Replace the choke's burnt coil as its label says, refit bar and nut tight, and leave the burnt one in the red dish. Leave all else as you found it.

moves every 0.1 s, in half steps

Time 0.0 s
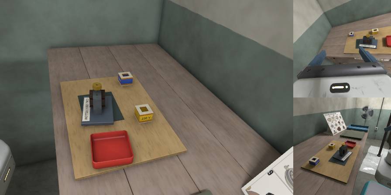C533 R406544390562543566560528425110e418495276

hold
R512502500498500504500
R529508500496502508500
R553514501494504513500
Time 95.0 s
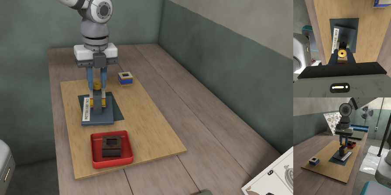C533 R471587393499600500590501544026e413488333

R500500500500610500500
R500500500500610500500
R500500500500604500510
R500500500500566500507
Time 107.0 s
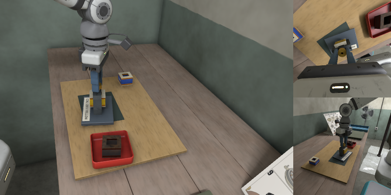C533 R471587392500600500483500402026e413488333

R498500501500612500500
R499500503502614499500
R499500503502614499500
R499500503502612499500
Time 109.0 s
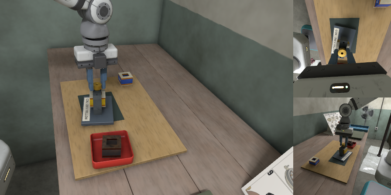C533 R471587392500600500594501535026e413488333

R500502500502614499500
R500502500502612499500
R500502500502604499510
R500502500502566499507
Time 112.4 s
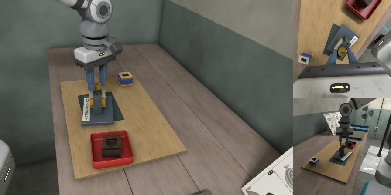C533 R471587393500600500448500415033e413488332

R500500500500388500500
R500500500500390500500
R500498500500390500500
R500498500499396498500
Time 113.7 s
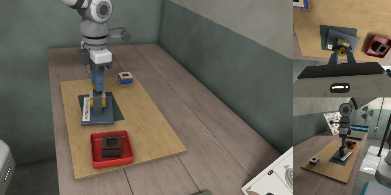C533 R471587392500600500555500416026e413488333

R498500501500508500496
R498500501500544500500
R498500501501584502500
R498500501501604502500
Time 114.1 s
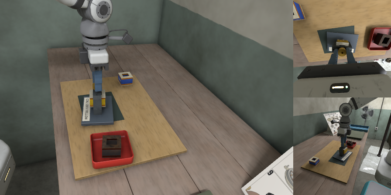C533 R471587392500600499526499403026e413488333

R498500501500608500500
R498500501502608499500
R498500501502606499500
R498500501502606499500
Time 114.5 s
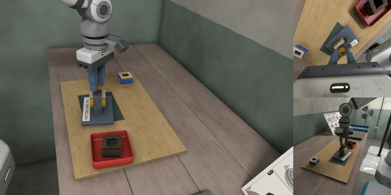C533 R471587392500600499449499414026e413488333

R498500501503608501500
R499500503502608499500
R499500503502608499500
R499500503502608499500
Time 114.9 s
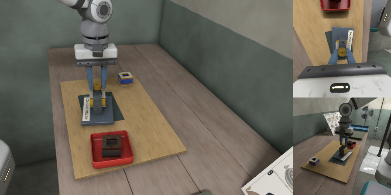C533 R471587392500600499406499467026e413488333

R499500503502608499500
R499500503502606499500
R499500503502606499500
R501500502502608499500
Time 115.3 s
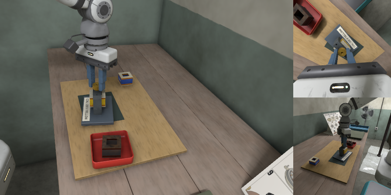C533 R471587392499600499415500553026e413488333

R501500502502608499500
R501500502501606497500
R501500502501606497500
R501500502502608499500
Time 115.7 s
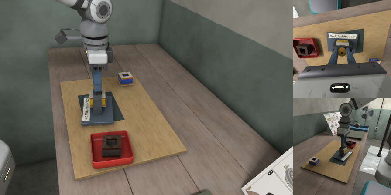C533 R471587392500600500478500598026e413488333

R501500502500608500500
R498500501500608500500
R498500501500608500506
R498500501500608500500
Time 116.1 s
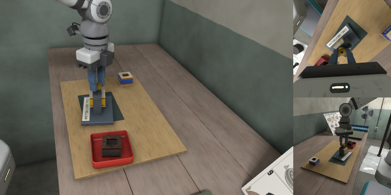C533 R471587392500600500546500589026e413488333

R498500501502608499490
R501500502502610499500
R501502502500604500500
R500504500502580499500
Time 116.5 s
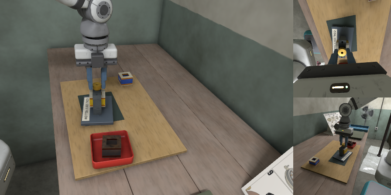C533 R471587392500600499598501522026e413488333

R500508500502554499500
R500510500502544499500
R500508500500542500500
R500508500500542500500
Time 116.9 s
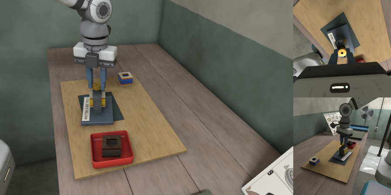C533 R471587393500600500599500488027e413488333

R500508500500540500500
R502508499500526500500
hold
hold
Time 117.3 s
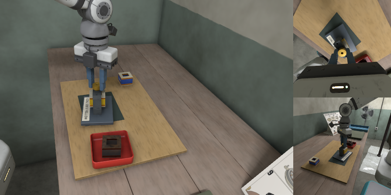C533 R471587393500600500596500471025e413488333

hold
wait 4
R500508500500502500512
hold
hold
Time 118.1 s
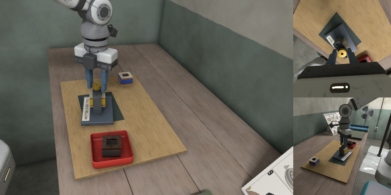C533 R471588393499600499596500470037e413488333

hold
R499496498
R500482500
R500464500502500499540
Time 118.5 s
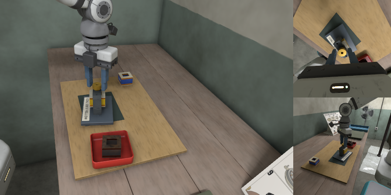C533 R471586393500600500595500470037e413488333

R498444497511500491540
R493432493520500480540
R481432482524500475540
R474440474524500475540
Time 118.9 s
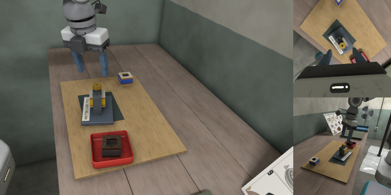C533 R468572390514598514595491469071e401485321

R469450468523500477540
R465460465522500479534
R470472469517500482500
R479482478511500488500
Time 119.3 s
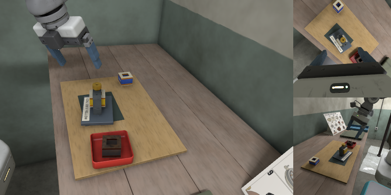C533 R462564383529592528593481467107e384485304

R488492489506500494500
R495498496502500499500
hold
hold
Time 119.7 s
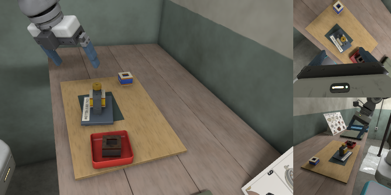C533 R461564382530591530592480467110e381486300

hold
hold
hold
hold
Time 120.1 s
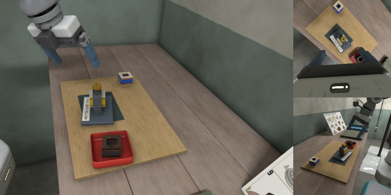C533 R461564382530591530592481467110e381486300

hold
hold
hold
hold
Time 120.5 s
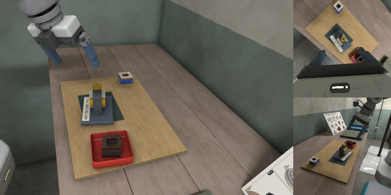C533 R461564382530591530592481467110e381486300

done
